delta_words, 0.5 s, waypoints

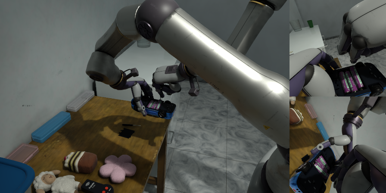R 65 400 772, -1 86 50, -95 -16 26, 0, tips 24 48 88, 22 52 137, 5 36 99, -11 30 88. L 10 444 766, 45 89 -10, -29 3 -96, 66, tips 17 -3 137, 26 -85 138, 5 -87 137, -15 -84 134. Camera 612, 0 47 88, 100 0 0

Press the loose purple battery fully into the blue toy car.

R left 4 down 10 away 1 tipaway 0t500500500i500500500m500500500r500500500 L up 1 tipaway 0 close 14t502469498i499518497m500508499r500504499
